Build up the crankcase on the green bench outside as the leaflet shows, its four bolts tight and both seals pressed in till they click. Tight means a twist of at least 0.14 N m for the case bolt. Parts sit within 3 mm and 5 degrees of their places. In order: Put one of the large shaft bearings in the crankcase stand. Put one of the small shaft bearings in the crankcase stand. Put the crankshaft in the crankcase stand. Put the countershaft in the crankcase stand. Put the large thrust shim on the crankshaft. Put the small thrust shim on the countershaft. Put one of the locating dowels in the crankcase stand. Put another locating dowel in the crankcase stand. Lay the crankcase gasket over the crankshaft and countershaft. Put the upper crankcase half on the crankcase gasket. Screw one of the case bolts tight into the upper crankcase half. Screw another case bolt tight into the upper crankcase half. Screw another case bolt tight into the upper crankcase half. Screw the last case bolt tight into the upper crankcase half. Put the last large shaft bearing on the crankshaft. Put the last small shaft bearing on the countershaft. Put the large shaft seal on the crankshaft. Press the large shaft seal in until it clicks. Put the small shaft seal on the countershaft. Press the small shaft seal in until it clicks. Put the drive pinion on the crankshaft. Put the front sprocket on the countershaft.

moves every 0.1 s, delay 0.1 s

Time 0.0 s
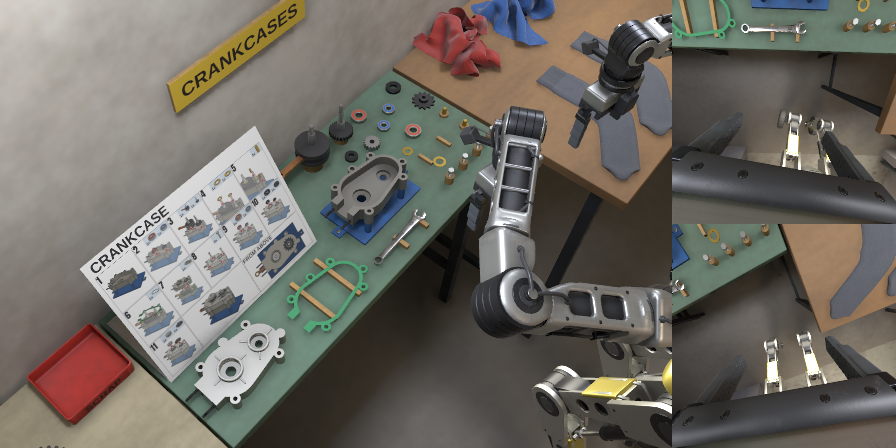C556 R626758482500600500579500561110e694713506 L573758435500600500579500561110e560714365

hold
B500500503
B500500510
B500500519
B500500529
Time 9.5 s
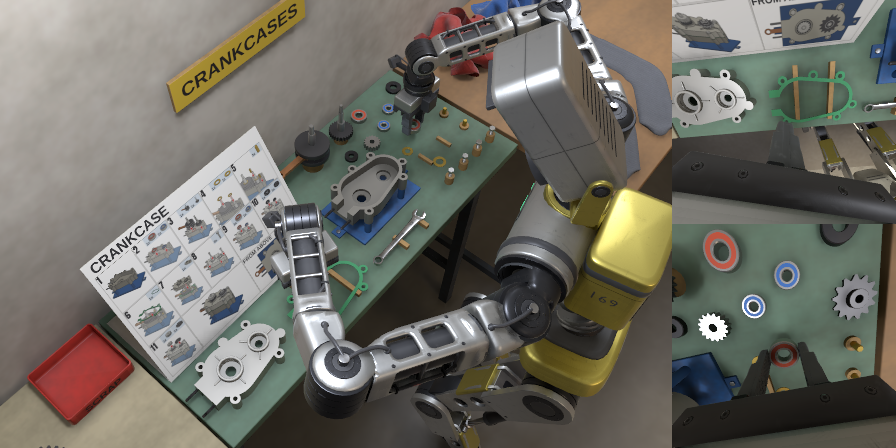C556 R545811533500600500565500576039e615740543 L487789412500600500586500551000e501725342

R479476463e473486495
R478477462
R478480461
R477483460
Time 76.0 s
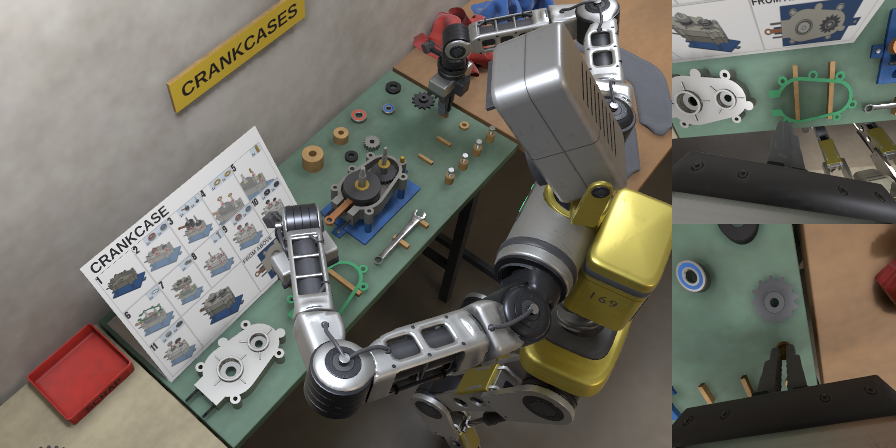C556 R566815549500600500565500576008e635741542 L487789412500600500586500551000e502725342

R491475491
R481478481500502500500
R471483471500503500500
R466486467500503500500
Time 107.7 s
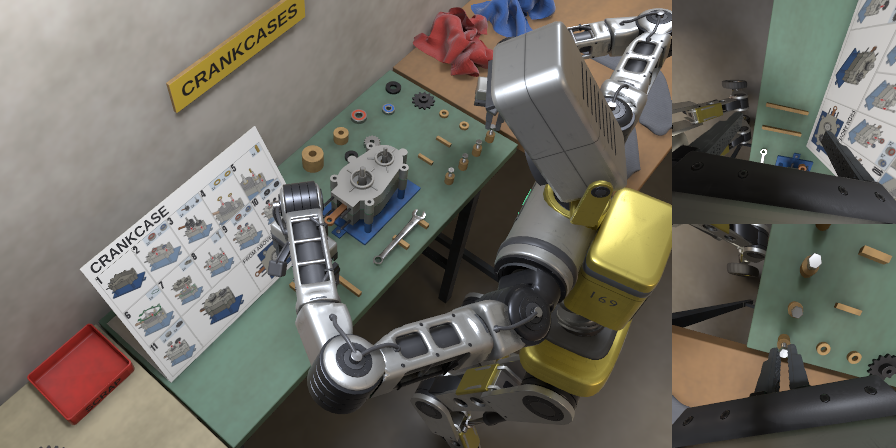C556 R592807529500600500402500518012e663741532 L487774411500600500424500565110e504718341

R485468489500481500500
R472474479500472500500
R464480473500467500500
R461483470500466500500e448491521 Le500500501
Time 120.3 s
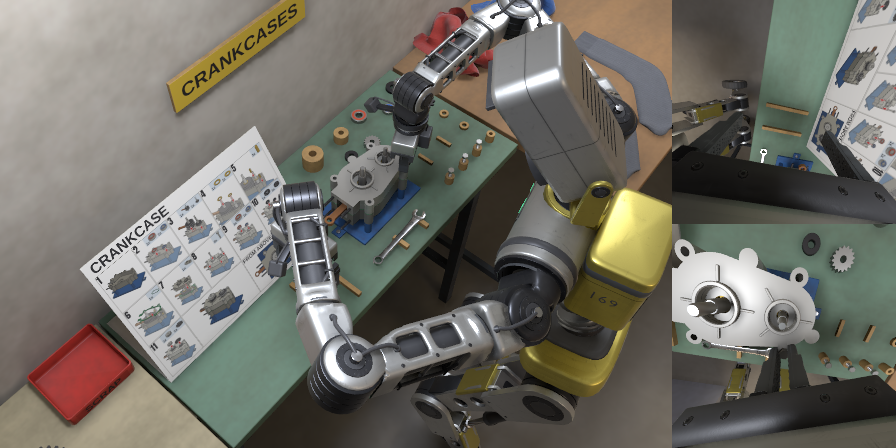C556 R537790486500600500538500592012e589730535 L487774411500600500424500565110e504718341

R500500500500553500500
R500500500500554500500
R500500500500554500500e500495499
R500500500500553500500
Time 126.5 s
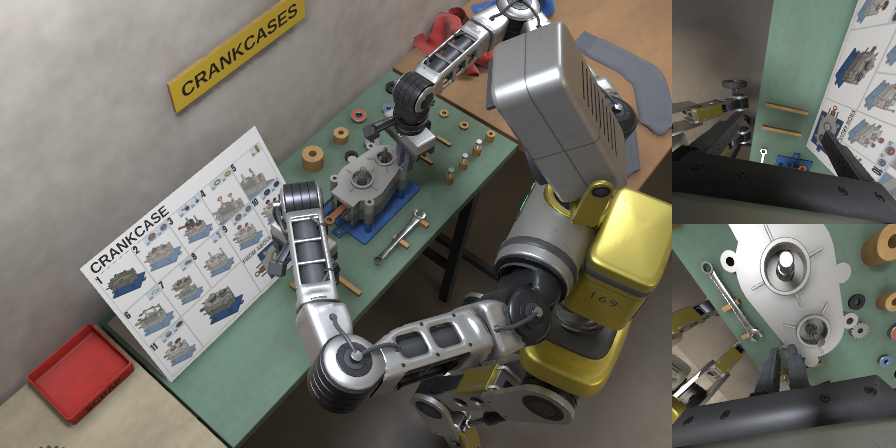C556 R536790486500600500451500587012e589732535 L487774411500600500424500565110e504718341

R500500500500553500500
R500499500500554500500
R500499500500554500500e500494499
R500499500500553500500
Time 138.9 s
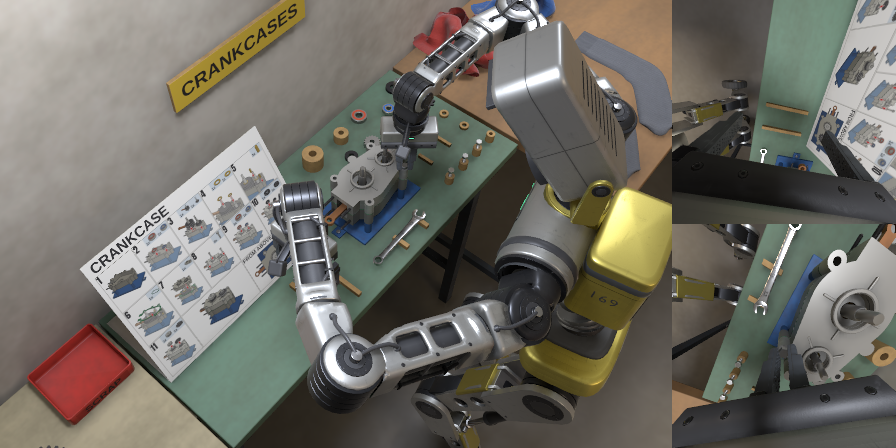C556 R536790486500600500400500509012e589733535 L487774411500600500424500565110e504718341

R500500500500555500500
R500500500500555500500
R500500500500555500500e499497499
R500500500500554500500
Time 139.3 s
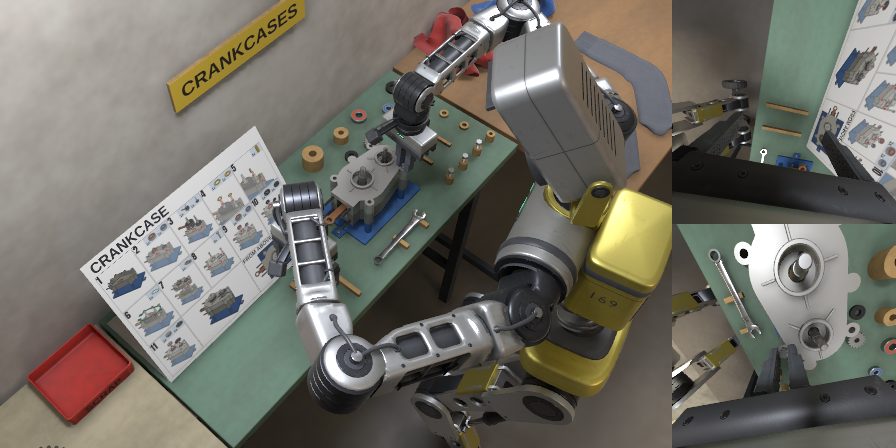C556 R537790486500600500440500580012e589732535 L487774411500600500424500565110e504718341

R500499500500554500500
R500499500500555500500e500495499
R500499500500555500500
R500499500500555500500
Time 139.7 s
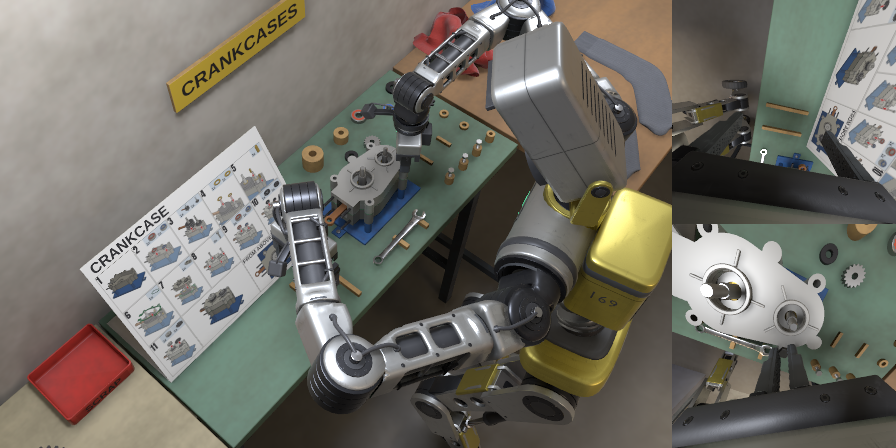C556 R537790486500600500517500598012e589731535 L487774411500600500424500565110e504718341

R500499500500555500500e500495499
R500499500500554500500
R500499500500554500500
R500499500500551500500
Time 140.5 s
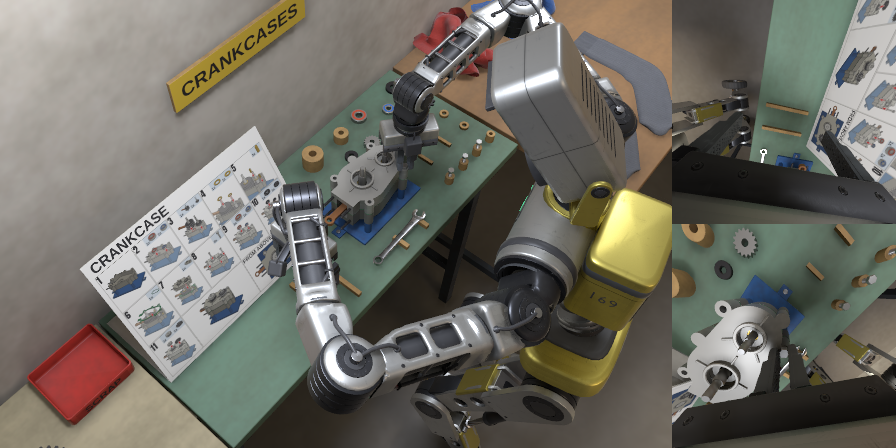C556 R536790486500600500598500519013e589728534 L487774411500600500424500565110e504718341

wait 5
R500498500500500500510
R500498500500500500508
hold
hold
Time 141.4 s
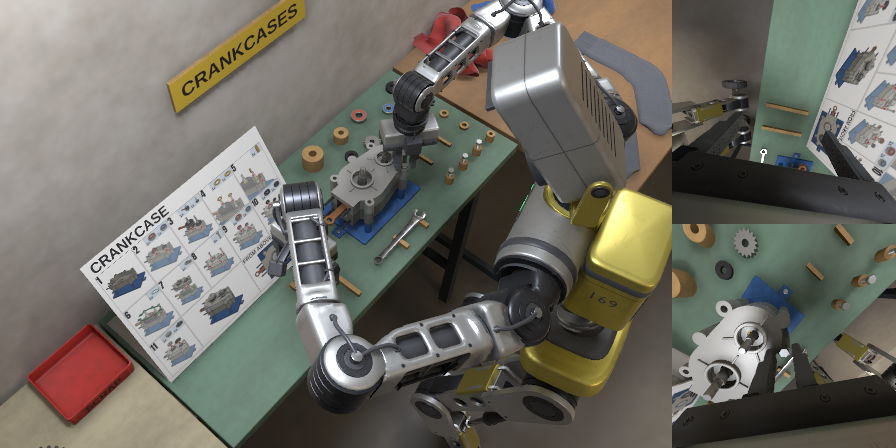C556 R536790486500600500598500519021e590728534 L487774411500600500424500565110e504718341

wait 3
R500501500
hold
R500501500
hold
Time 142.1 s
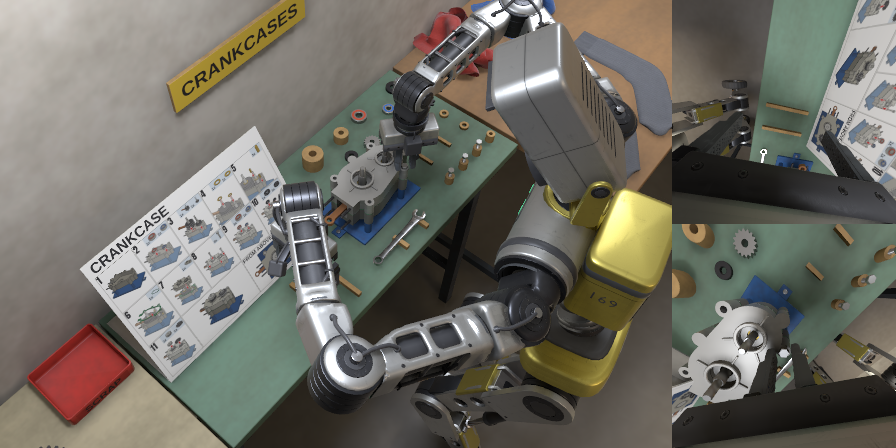C556 R536790486500600500598500519021e589728534 L487774411500600500424500565110e504718341

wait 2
R501495500500499500500
R502489501500496500500
R508486506500487500500
R517487512500478500504
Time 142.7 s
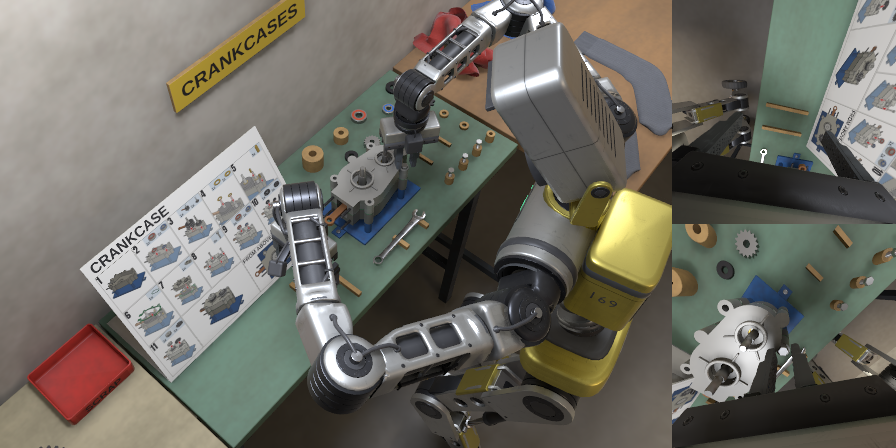C556 R537788486500600500598500521021e590727534 L487774411500600500424500565110e504718341

R527497519500470500500
R535508524500464500500
R538515526500462500500
R538517526500461500500e549513510
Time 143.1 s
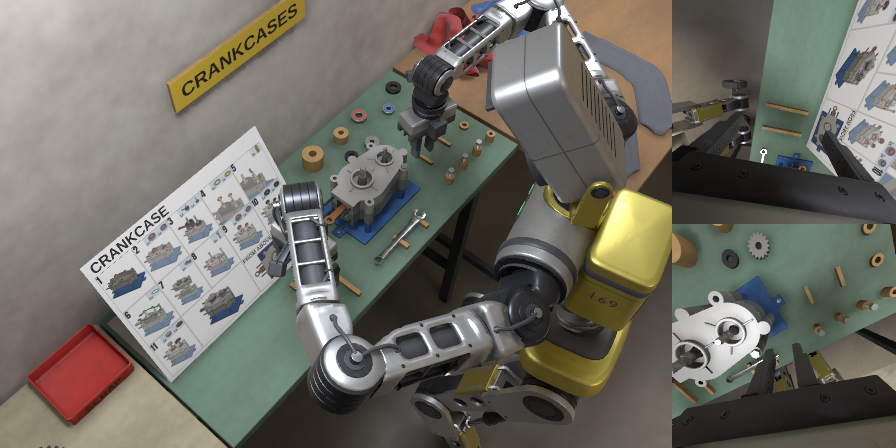C556 R548787494500600500580500560025e603729540 L487774411500600500424500565110e504718341

R538518526500461499500e550511506
R537518526500461499500e550513502
R537518526501461500500e553514498
R537518526501461500500e552511493
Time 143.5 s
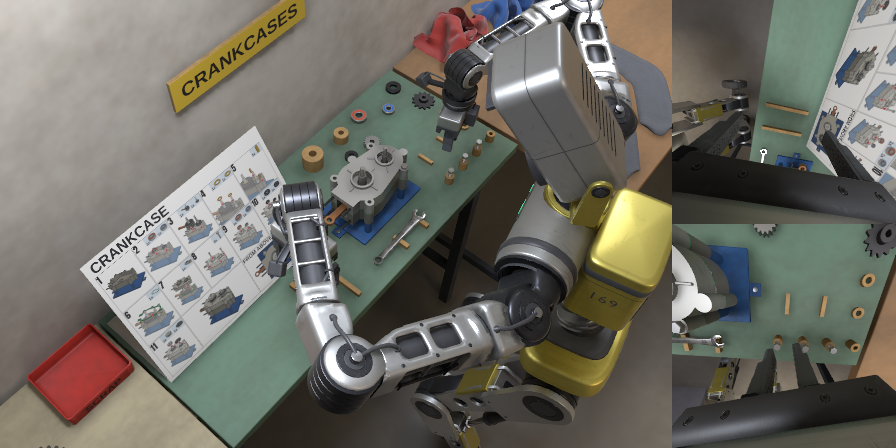C556 R564794505500600499533501594025e626735543 L487774411500600500424500565110e504718341

R535516524500463500500
R530514521500468500500
R522511515501477499500
R513507509501486499500
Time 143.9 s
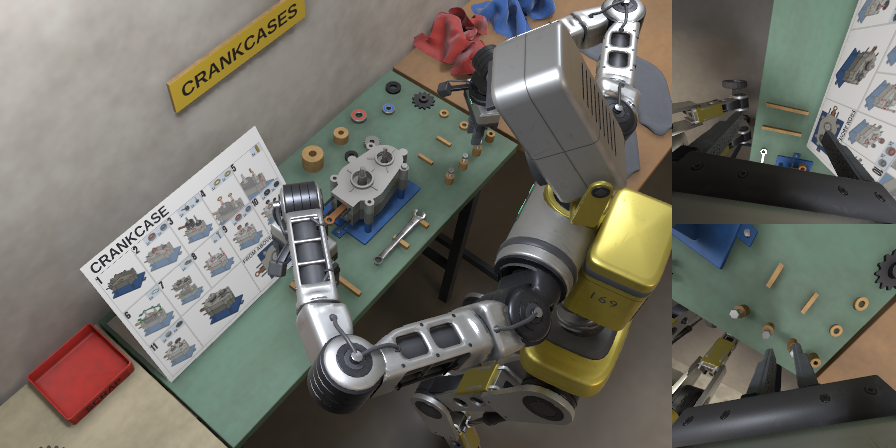C556 R579801516499600499480500598025e648740539 L487774411500600500424500565110e504718341

R505503504500493500500
hold
hold
R500499500
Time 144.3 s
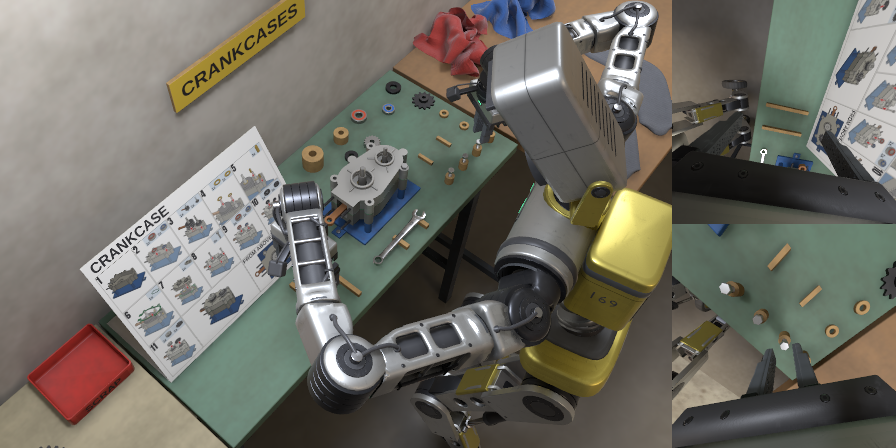C556 R583803518500600500467500594025e652741537 L487774411500600500424500565110e504718341

hold
hold
hold
R500503501
R500507501
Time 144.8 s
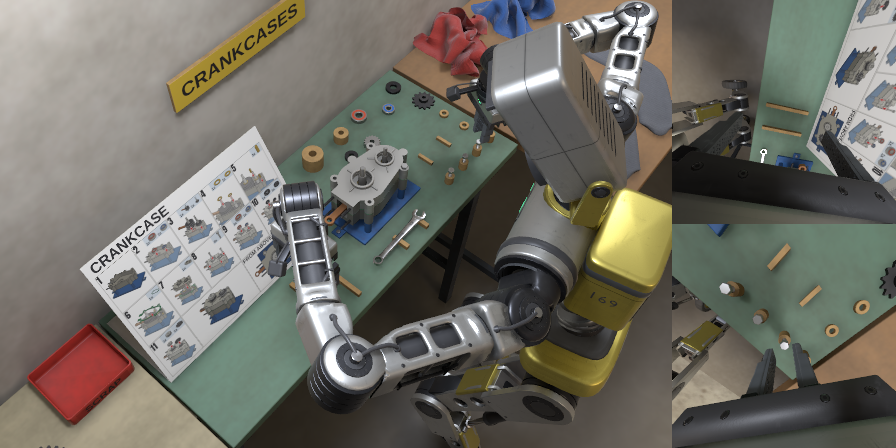C556 R583803519500600500467500594025e652741537 L487774411500600500424500565110e504718341

R500511500
R500513500
R500511500
R500508500
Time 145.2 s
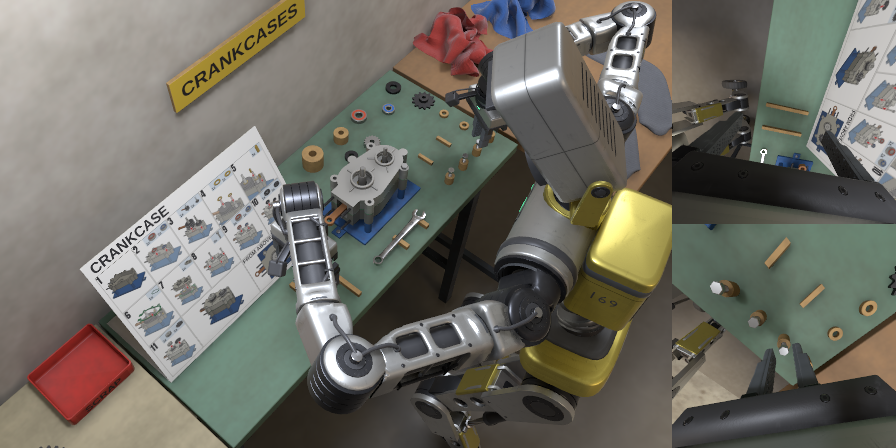C556 R583808519500600500467500595025e652741538 L487774411500600500424500565110e504718341

hold
R500501500
R500500500500500500482
hold
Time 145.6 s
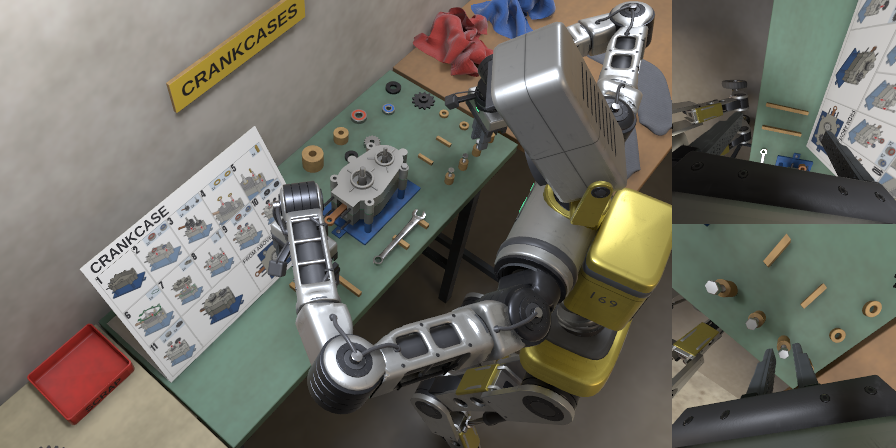C556 R583810519500600500467500595025e651741538 L487774411500600500424500565110e504718341

hold
hold
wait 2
R500494500
R500486500500499500500
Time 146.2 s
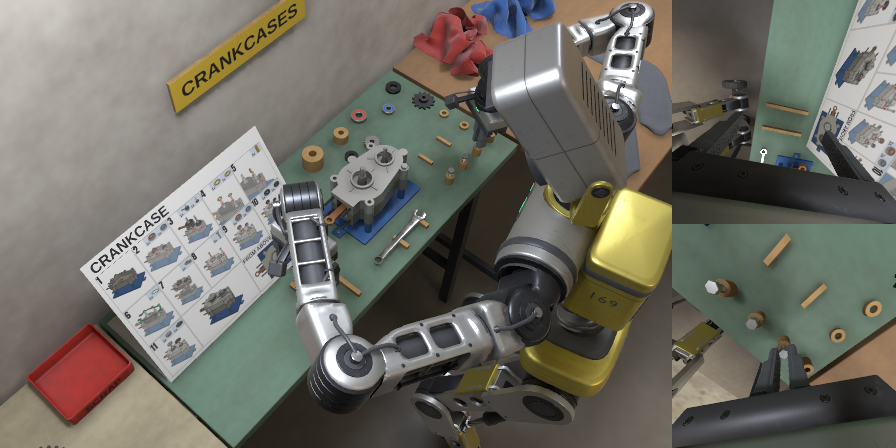C556 R583809519500600500467500595012e651741538 L487774411500600500424500565110e504718341

R499475499500494500500
R495466497500488500500
R482465491500478500500
R468469485500468499500
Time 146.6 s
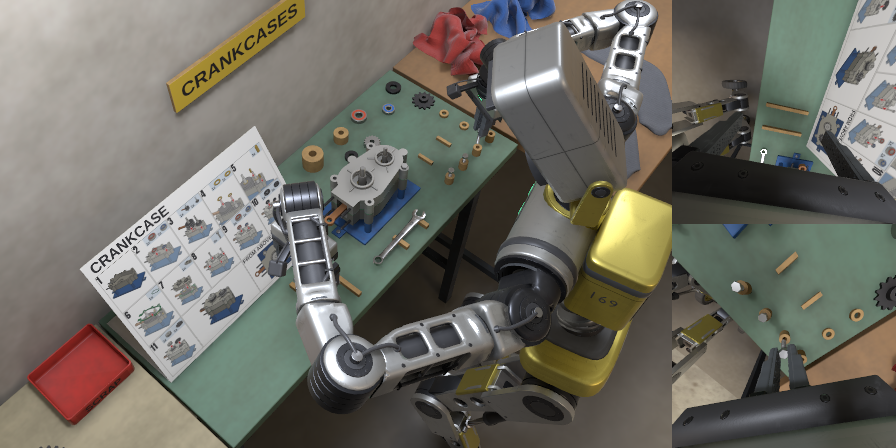C556 R581797518499600500455500589012e651740538 L487774411500600500424500565110e504718341

R459473482500464499500e446483514
R456475480500463500500e443481509
R456476479500462501500e444481503
R455476479500462501500e447482499
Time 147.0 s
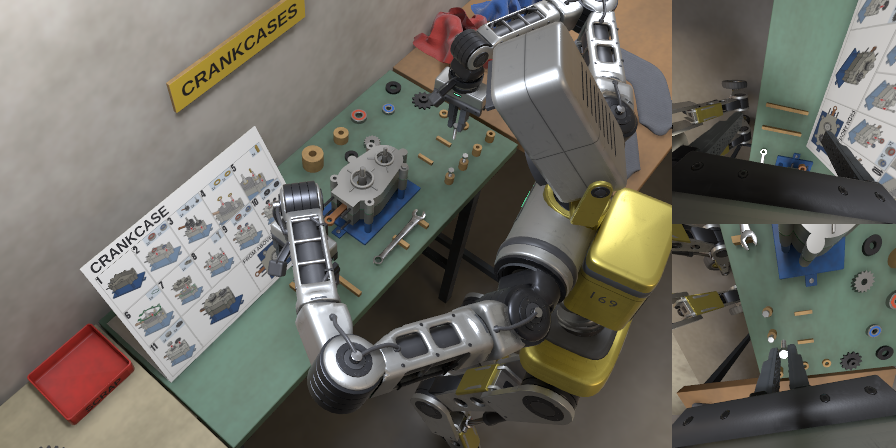C556 R563785509501600500415501552012e630733543 L487774411500600500424500565110e504718341

R455476479500463501500
R456476479500463500500
R456478479500463500500
R454480479500462501500
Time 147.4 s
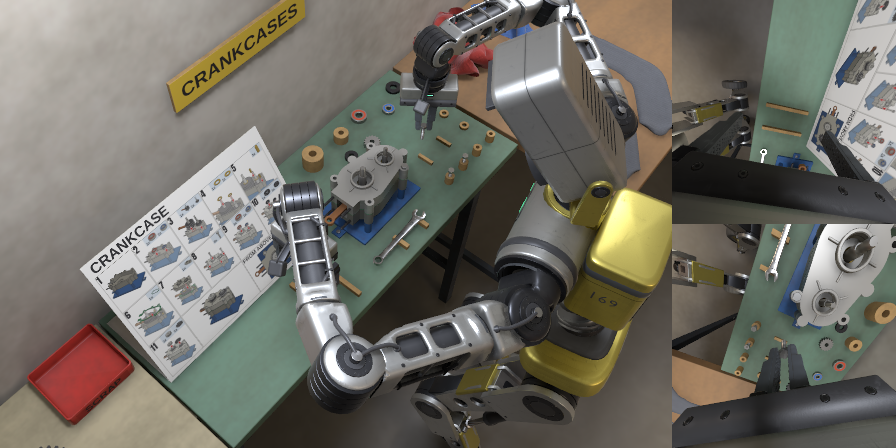C556 R544775500501600500400501498012e606726540 L487774411500600500424500565110e504718341

R453484478500462501500e454491479
R452489478500462500500e455491475
R452494478500463500500
R451499477500463501500
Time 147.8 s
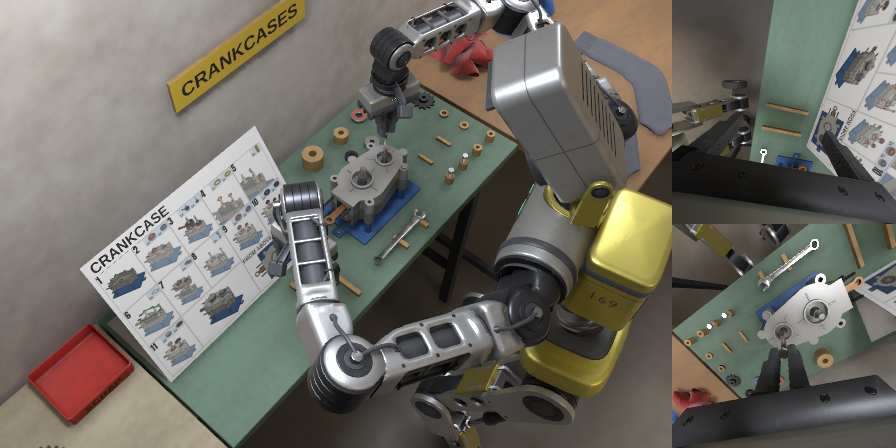C556 R523768490501600500417501444012e585722530 L487774411500600500424500565110e504718341

R451503478500463501500
R454508479500463501500
R467519485500467501500
R481529492500472501500e487514488
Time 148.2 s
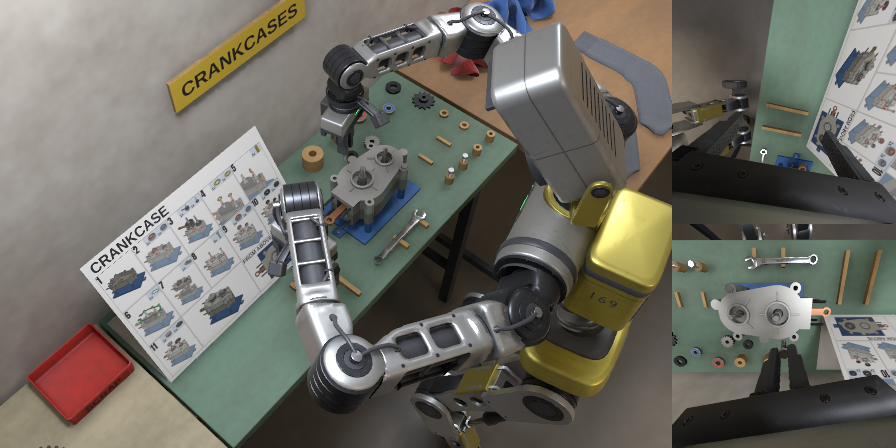C556 R503771480501600500459500409012e567725515 L487774411500600500424500565110e504718341

R491526498500483501500
R497517500500492501500
R500509501
hold
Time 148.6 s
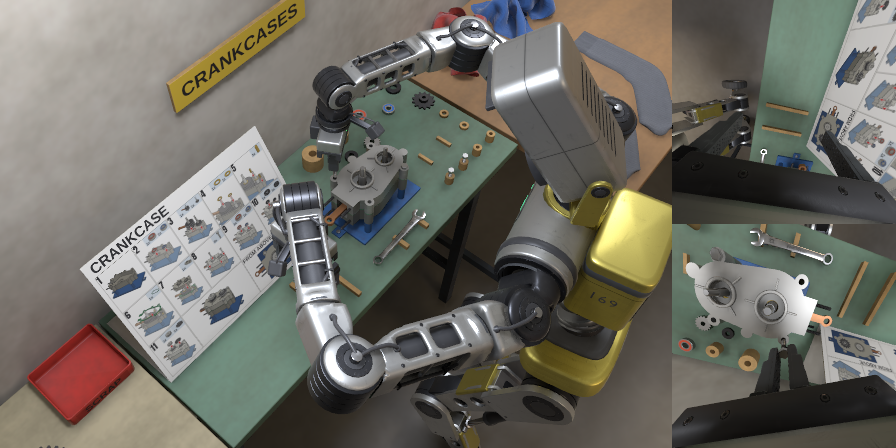C556 R500780478500600500481500402012e563730512 L487774411500600500424500565110e504718341

hold
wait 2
R500502500
R500504500
R500505500
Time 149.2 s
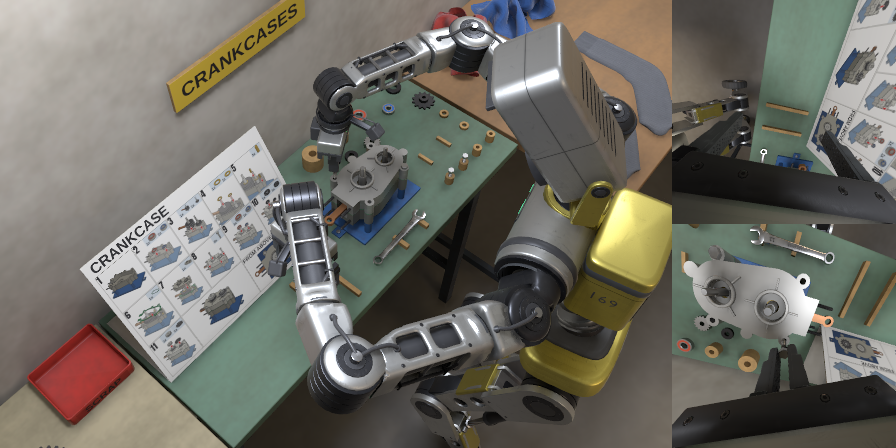C556 R500781478500600500481500402012e563730513 L487774411500600500424500565110e504718341

R500504500
hold
hold
hold
R500504500
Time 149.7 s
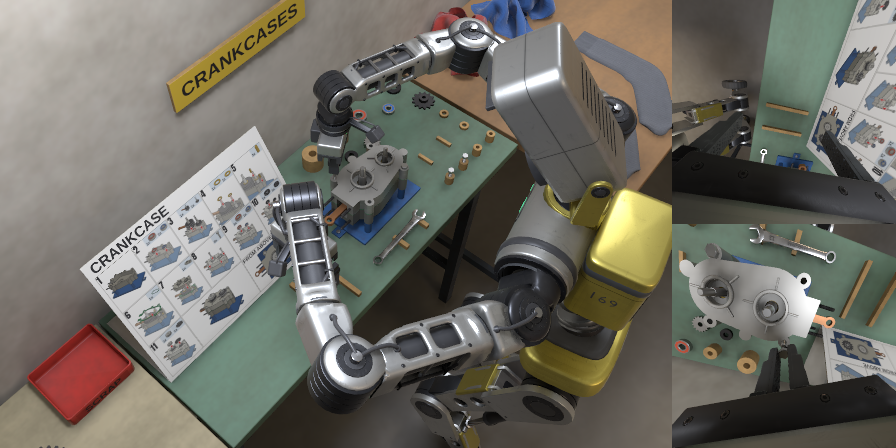C556 R500782478500600500481500402012e563731513 L487774411500600500424500565110e504718341

R500509500
R500514500
R500515500
R500512500
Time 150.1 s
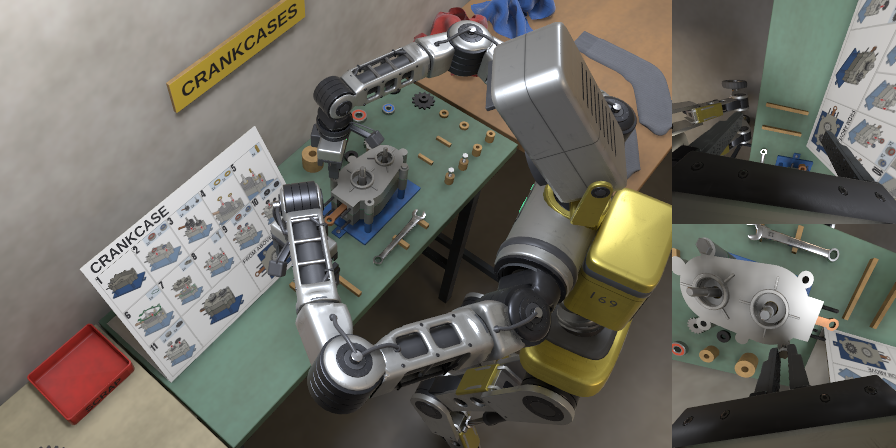C556 R500787478500600500481500402012e563733513 L487774411500600500424500565110e504718341

R500508501
R500504500
hold
hold
R500501500500523500500e499497499
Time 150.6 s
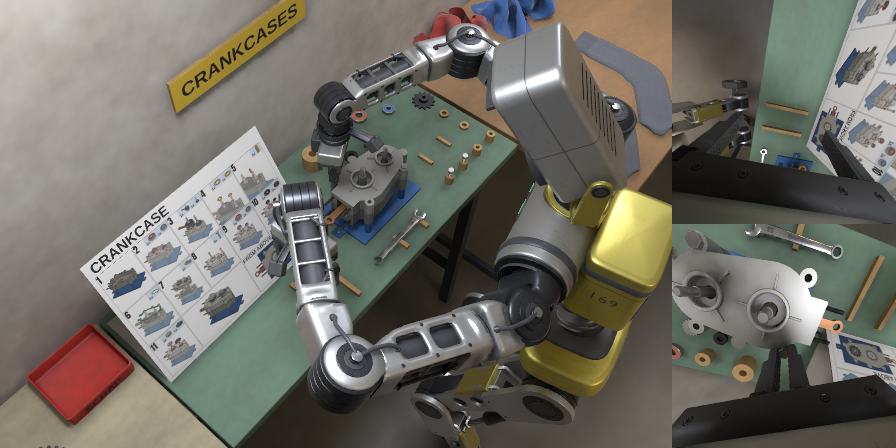C556 R500789479500600500481500402012e563735513 L487774411500600500424500565110e504718341

R500501500500545500500
R500501500500553500500
R500501500500554500500e499497499
R500501500500555500500
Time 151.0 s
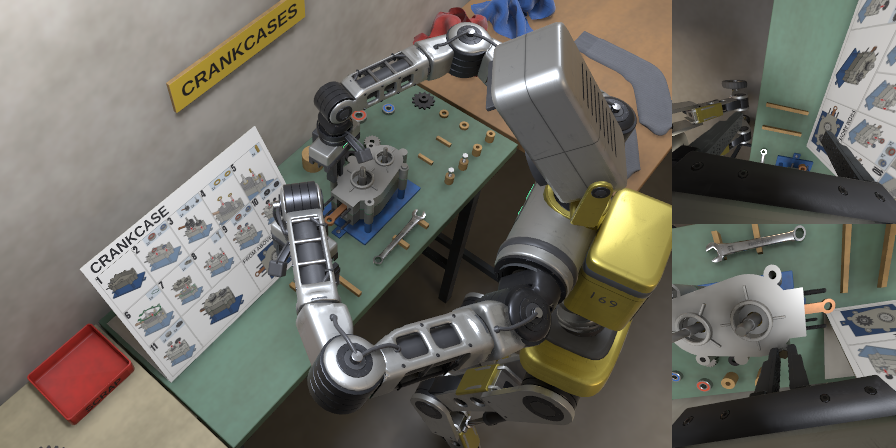C556 R500790479500600500434500425012e563734513 L487774411500600500424500565110e504718341

R500501500500554500500
R500501500500554500500e499498499
R500501500500554500500
R500501500500554500500
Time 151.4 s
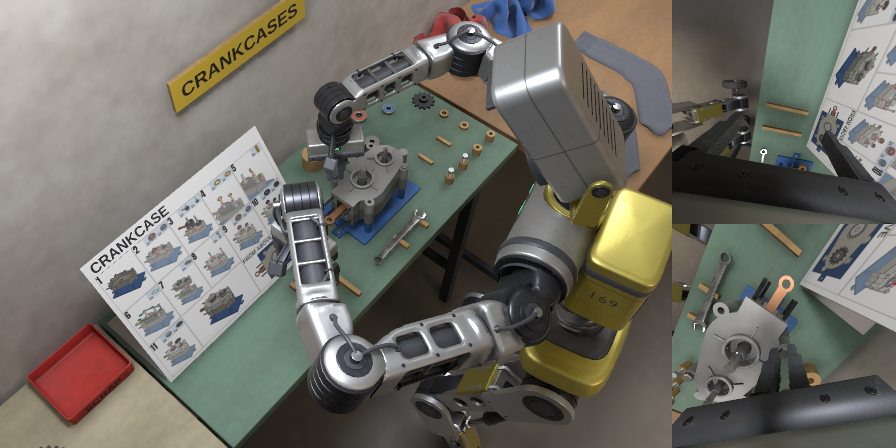C556 R500790479500600500400500497012e563733513 L487774411500600500424500565110e504718341

R500501500500554500500e500495499
R500501500500554500500
R500501500500553500500
R500501500500553500500
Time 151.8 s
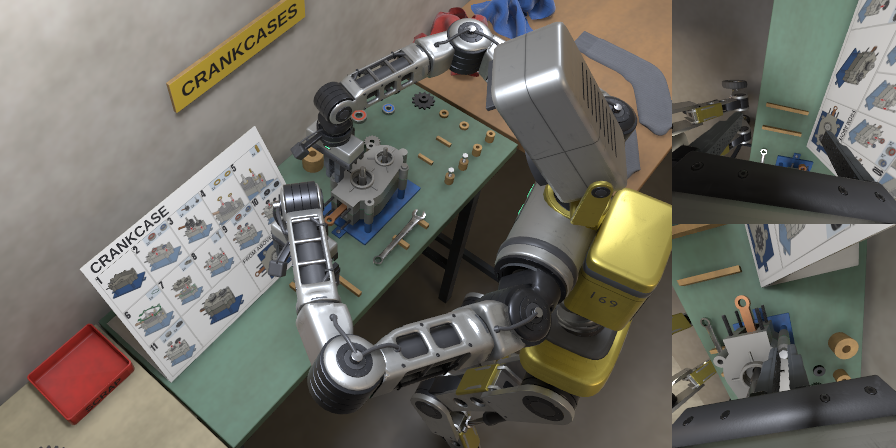C556 R500790479500600500429500571012e563732513 L487774411500600500424500565110e504718341

R500501500500554500500e501497500
R500501500500554500500
R500501500500554500500
R500501500500554500500e500495499
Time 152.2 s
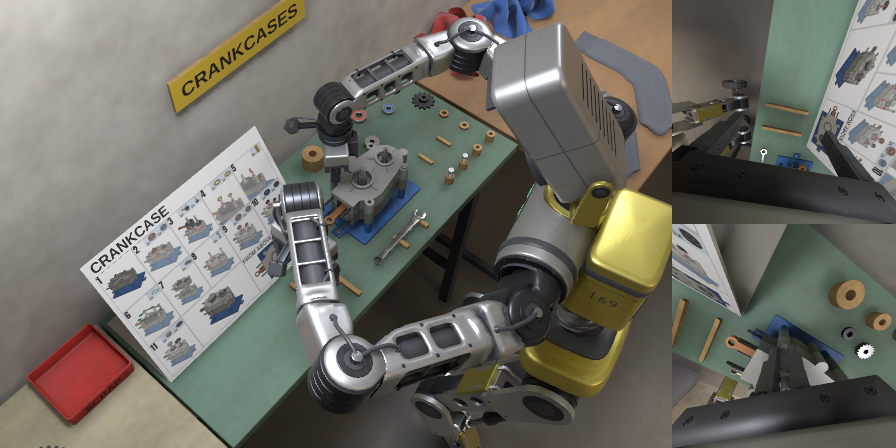C556 R500790479500600500502500600012e563731513 L487774411500600500424500565110e504718341

R500501500500554500500
R500501500500553500500
R500501500500553500500e501497500
R500500500500554500500
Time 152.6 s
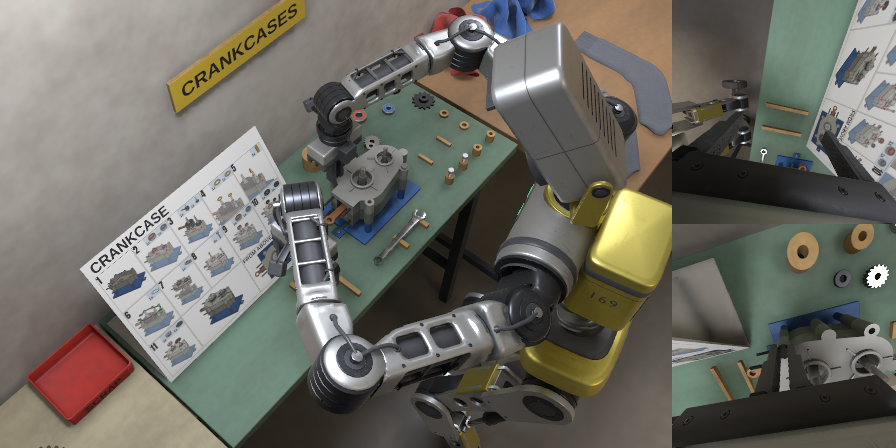C556 R500790479500600500574500567012e563729512 L487774411500600500424500565110e504718341

R500500500500554500500e501493499
R500500500500554500500
R500500500500554500500
R500500500500553500500
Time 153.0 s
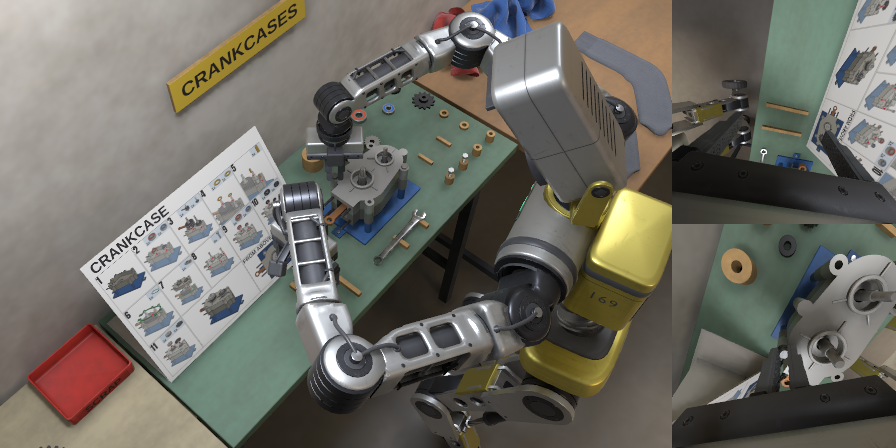C556 R500790479500600500600500492012e563727512 L487774411500600500424500565110e504718341

R500500500500550500510e500494498
R500500500500532500508
R500500500
hold
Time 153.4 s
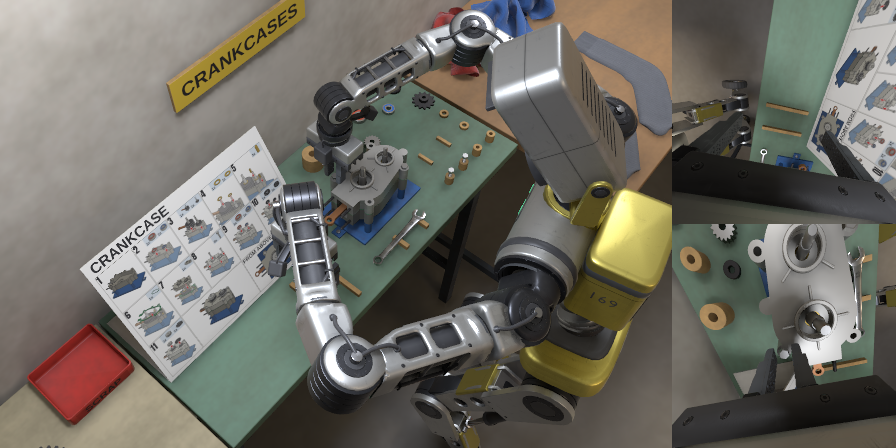C556 R500790479500600500573500432021e563725511 L487774411500600500424500565110e504718341

R500500500500499500500
R500501500500492500500
R500502500500483500500
R500501500500468500500
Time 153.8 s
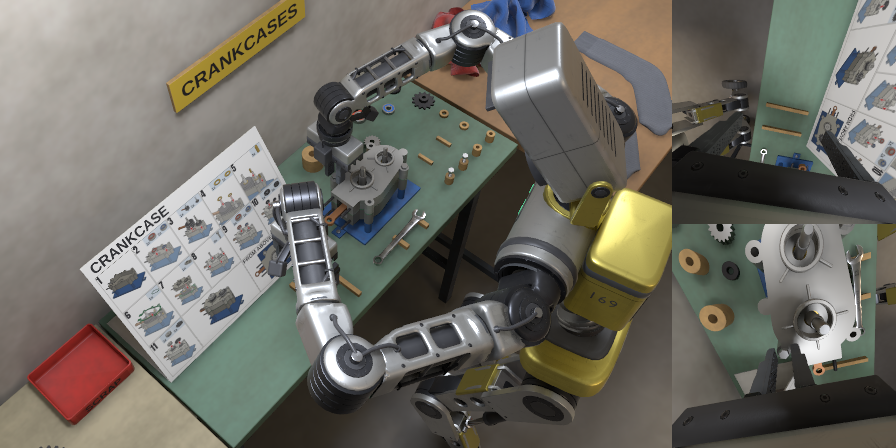C556 R500790478500600500576500434020e563726511 L487774411500600500424500565110e504718341

R500500501500455500500
R500500501500449500500e500502501
R500501500500448500500
R499500500500448500500
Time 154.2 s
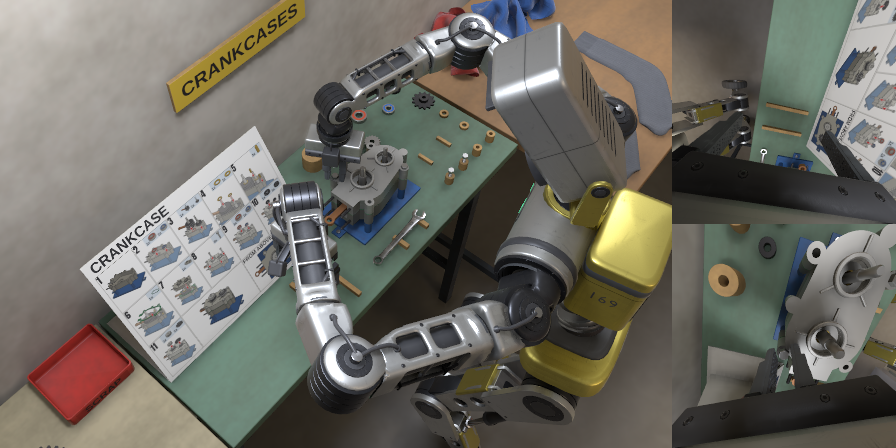C556 R500790479500600500599500489020e563728512 L487774411500600500424500565110e504718341

R500500500500448500500
R500500500500448500500e500501500
R500500500500448500500
R500500500500449500500
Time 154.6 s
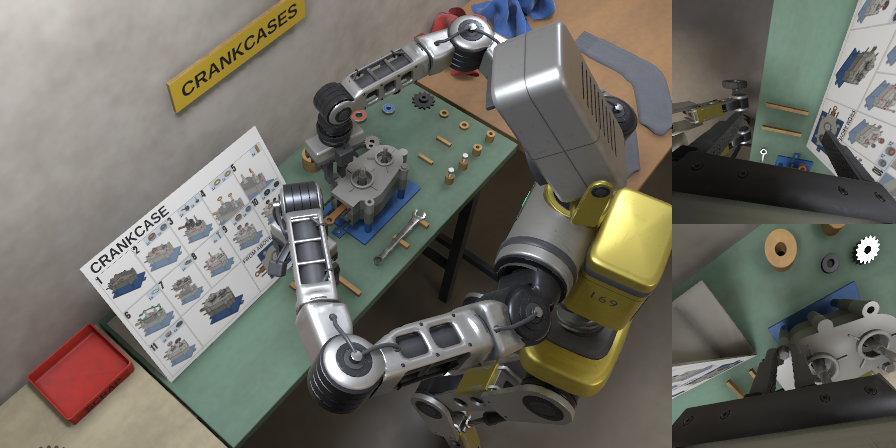C556 R500790479500600500578500563020e563729512 L487774411500600500424500565110e504718341

R500500500500449500500
R500500500500448500500e501502501
R500500500500448500500
R500500500500448500500
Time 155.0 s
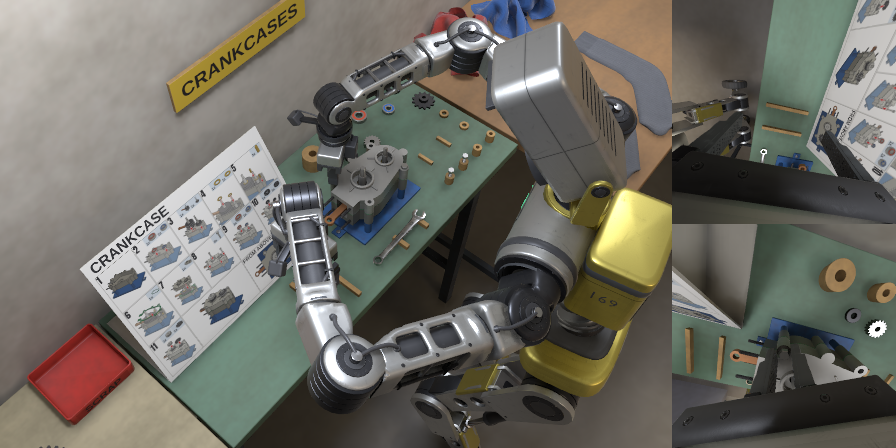C556 R500790479500600500511500599020e563731513 L487774411500600500424500565110e504718341

R500500500500448500500e500501500
R500500500500448500500
R500500499500448500500
R500501500500448500500
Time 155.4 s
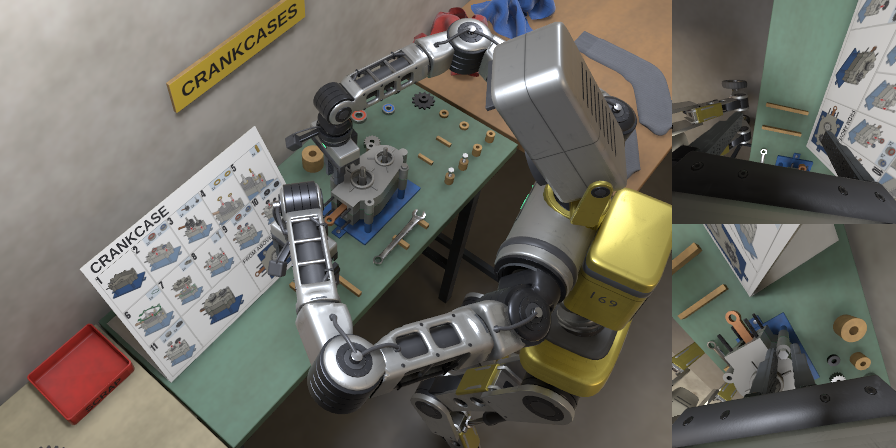C556 R500790479500600500438500578020e563732513 L487774411500600500424500565110e504718341

R500500501500448500500e500500500
R500500500500448500500
R500499499500448500500
R500500500500449500500
